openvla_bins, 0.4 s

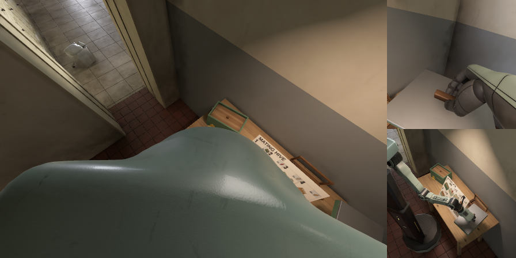R 686 481 524, 21 12 97, 79 57 -24, 13, tips 19 41 149, 31 73 150, 8 73 150, -13 51 68. Base. Camera 966, 0 -40 -91

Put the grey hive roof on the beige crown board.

121 66 93 130 109 87 1 128 128 128 128 128 128 128 128 128 128 128 128 128 128 128
